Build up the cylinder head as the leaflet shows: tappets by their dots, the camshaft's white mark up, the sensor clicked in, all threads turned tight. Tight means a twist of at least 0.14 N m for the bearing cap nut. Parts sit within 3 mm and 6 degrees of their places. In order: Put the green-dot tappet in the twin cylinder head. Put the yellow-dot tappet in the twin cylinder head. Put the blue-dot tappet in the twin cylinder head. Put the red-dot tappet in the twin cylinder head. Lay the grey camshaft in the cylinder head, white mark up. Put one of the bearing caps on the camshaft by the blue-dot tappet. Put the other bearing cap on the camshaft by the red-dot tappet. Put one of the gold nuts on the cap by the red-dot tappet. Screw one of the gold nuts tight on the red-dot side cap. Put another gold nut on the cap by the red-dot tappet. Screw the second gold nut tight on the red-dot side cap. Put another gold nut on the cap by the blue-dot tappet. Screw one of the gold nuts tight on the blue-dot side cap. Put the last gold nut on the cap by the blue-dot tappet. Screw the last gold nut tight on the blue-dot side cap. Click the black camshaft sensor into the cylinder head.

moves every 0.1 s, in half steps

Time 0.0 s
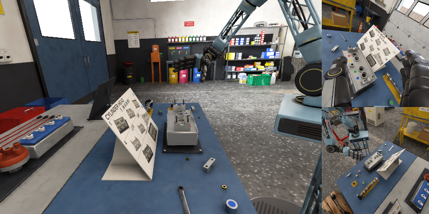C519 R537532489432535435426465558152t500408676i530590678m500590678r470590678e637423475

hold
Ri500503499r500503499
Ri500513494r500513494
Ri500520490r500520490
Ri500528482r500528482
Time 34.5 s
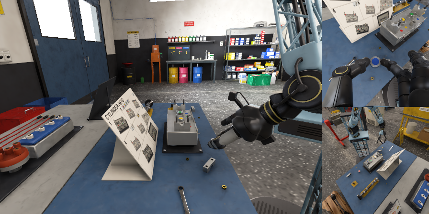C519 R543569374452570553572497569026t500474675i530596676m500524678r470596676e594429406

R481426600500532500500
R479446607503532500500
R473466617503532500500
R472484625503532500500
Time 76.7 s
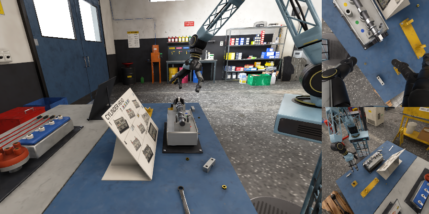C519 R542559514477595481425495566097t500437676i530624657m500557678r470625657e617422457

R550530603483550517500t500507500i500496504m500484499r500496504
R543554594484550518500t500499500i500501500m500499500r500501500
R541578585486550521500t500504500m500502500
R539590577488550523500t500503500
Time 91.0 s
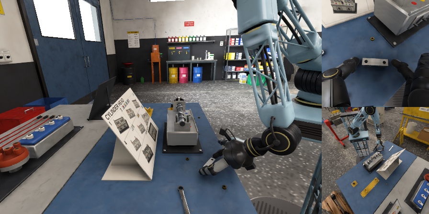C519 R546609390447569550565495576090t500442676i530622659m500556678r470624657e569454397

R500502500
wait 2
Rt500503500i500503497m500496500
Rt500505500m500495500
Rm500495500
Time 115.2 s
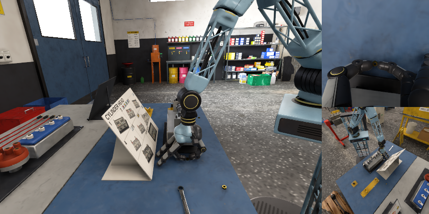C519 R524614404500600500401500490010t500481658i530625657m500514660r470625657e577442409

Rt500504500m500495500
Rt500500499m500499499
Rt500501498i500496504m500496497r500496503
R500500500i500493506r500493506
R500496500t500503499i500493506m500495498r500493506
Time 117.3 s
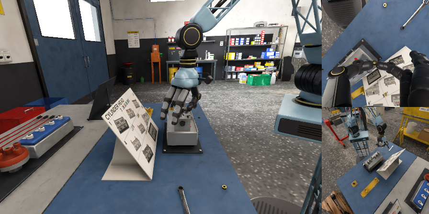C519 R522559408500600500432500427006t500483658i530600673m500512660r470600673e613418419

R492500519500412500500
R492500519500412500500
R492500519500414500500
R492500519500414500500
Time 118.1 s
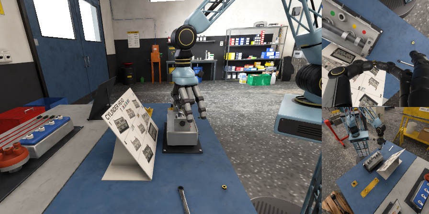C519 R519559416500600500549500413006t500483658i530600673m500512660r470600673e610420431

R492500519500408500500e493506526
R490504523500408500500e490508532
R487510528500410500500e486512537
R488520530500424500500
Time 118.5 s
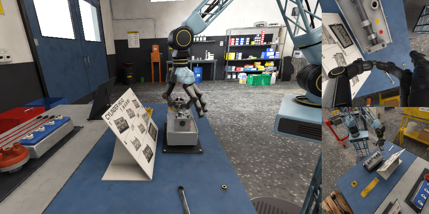C519 R517560421500600500592500460006t500483658i530600673m500512660r470600673e608421437

R488532530500446500500
R489532524501470502500
R493528516501488502500
R498516507
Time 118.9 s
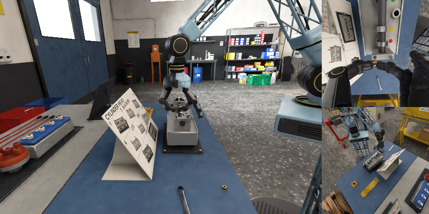C519 R515566425500600500599500486006t500483658i530600673m500512660r470600673e603424442

R501508502
R500502500
R500500500500500500500
R500500500
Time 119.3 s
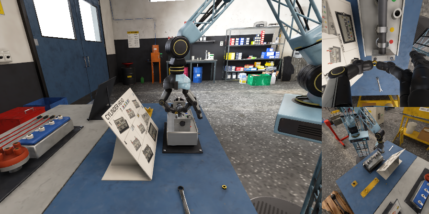C519 R515567426500600500599500486006t500483658i530600673m500512660r470600673e603425442

hold
hold
R500502500
R500506500
R500512500
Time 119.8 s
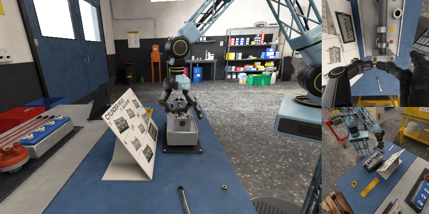C519 R515568426500600500599500486006t500483658i530600673m500512660r470600673e602425442

R500516500
R501516502
R501514502
R500510500
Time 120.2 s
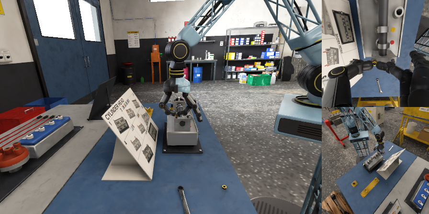C519 R515571426500600500599500486006t500483658i530600673m500512660r470600673e601426443

R500506500
hold
hold
R500502500500538500500
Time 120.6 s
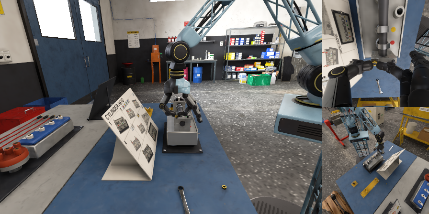C519 R515572426500600500599500484006t500483657i530600673m500512660r470600673e600426443

R499502498500578500500
R499502498500600500500t500503499i500501500r500501500
R499502498500602500500i500502499r500502499
R499502498500604500500i500502499r500502499e497496458
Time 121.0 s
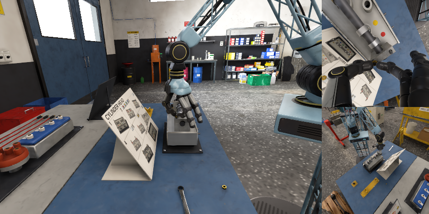C519 R514572425500600500567500425006t500483657i530602673m500512660r470602673e600425437

R499502498500604500500i500502499r500502499
R499502498500602500500
R498502501500602500500
R498502501500602500500
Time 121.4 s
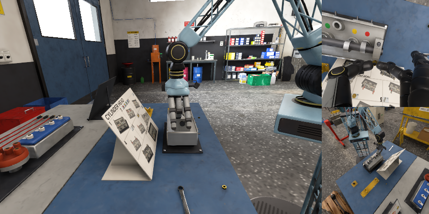C519 R514572425500600500500500400006t500483657i530603672m500512660r470604672e600425429

R498502501500602500500t500502499i500501499m500496499r500501499e497500461
R498502501500602500500
R498502501500602500500
R498502501500602500500
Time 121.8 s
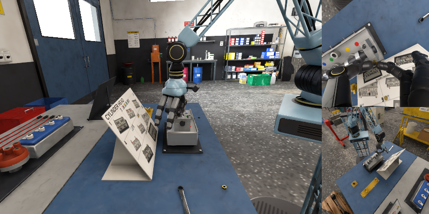C519 R514572425500600500435500424006t500483657i530604671m500512660r470604671e599425422

R500502503500602500500
R501502502500602500500
R501502502500602500500e497502461
R501502502500602500500
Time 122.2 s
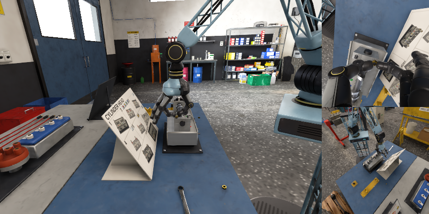C519 R514572426500600500401500486006t500483657i530604671m500512660r470604671e599425416

R501502502500602500500
R501502502500602500500
R501502502500600500500
R503502500500600500500e497508458
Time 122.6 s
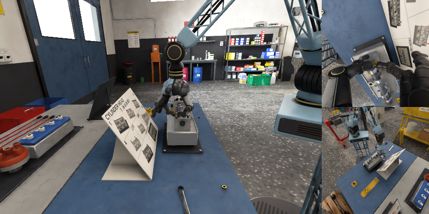C519 R514572426500600500416500555006t500483657i530604671m500512660r470604671e599426409

R503502500500602500500
R503502500500602500500
R503502500500602500500
R503502500500600500500
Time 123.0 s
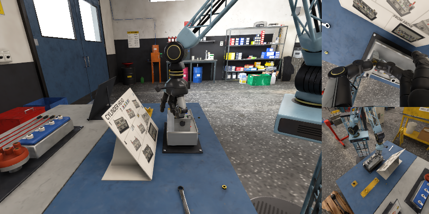C519 R514572426500600500474500596006t500483658i530604671m500512660r470604671e598427401

R503502500500600500500
R502502499500600500500e494516448
R502502499502602499500
R503502497502602499500
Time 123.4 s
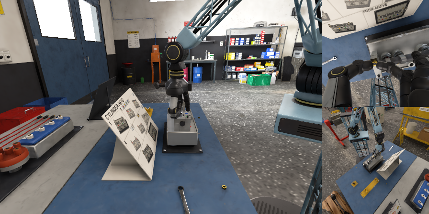C519 R515572426500600500543500590006t500483658i530604671m500512660r470604671e598430391

R502502499500602500500
R502502499500600500500
R502502499500600500500
R500502497500600500500
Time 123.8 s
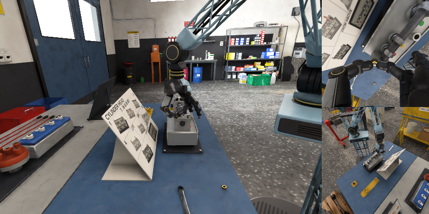C519 R515572426500600500592500539006t500482658i530604671m500512660r470604671e597434382

R500502497500600500500e491532441
R499500498499594498500
R499502498500562500500
hold
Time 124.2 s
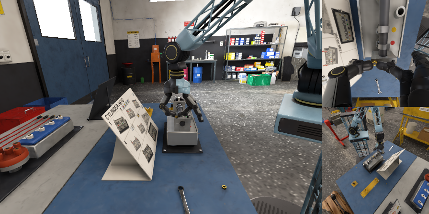C519 R515572426500600500599500486006t500483658i530604671m500512660r470604671e595439372

Ri500501500r500501500
hold
R500500500t500502499m500497499
R501496502499494498500t500501500i500499500m500499500r500499500
R500492503499486498500t500499500m500501500
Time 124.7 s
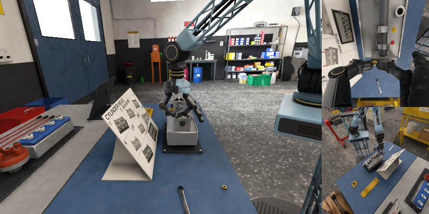C519 R515572426500600500599500487006t500483658i530605671m500512660r470605671e595439372

R500492503500452500500
R500494500500418500500t500498500m500501500
R500498500500398500500t500497500i500506497m500504500r500506497
R498500501500396500500i500512493m500505500r500512493
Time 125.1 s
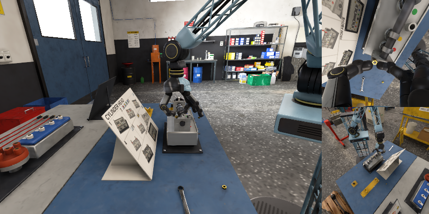C519 R515571426501600500594499535009t500481658i530605671m500513660r470606671e597435380

R501500502500396500500t500499500i500515490r500515490e508478548
R501498502500398500500i500513490r500512491
R501498502498400501500i500509493r500508493
R498498501498400501500r500505495
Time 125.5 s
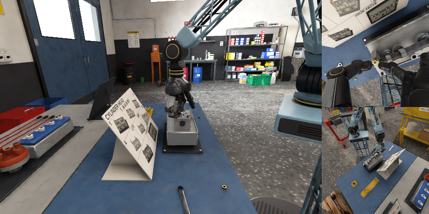C519 R515571426501600500546499589014t500480658i530622660m500517660r470621660e598430390

R500500503500400500500i500503498r500503497
R500500500500400500500i500501499
R500500500500402500500
R500500500498402501500r500501499e503490536
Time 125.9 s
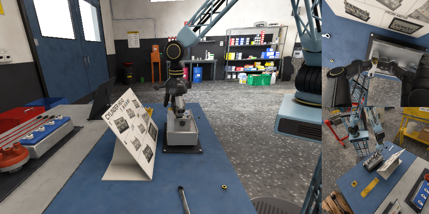C519 R514571426501600500476500597014t500480658i530623659m500517660r470624657e599427399

R498498501498400501500i500502498
R500500500500400500500
R498500501500400500500
R500500500500402500500i500503497
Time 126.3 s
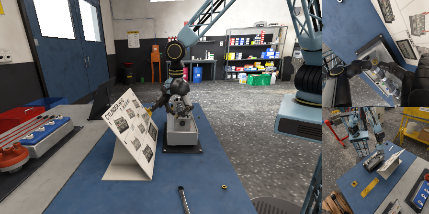C519 R514571426500600500418500558014t500480658i530622659m500517660r470625657e599426407

R500498500500402500500
R500500500500400500500
R500500500500400500500
R500500500500400500500e500498528
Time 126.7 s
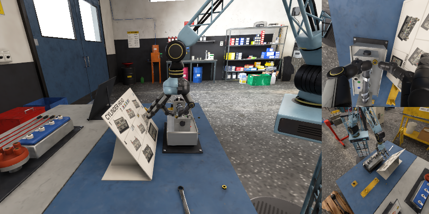C519 R514571426500600500400500490014t500480658i530622659m500517660r470625657e600425414

R502498499500400500500
R502500499500400500500
R500500500499402498500
R500500500499402498500
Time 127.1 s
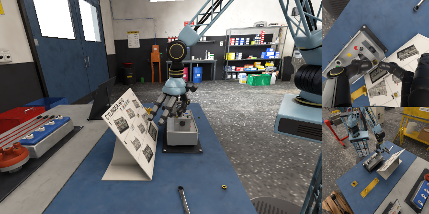C519 R514571426500600500431500428014t500480658i530622659m500517660r470625657e600424421

R500500500500400500500
R502500499500400500500
R502498499500400500500e503500526
R500500500500400500500
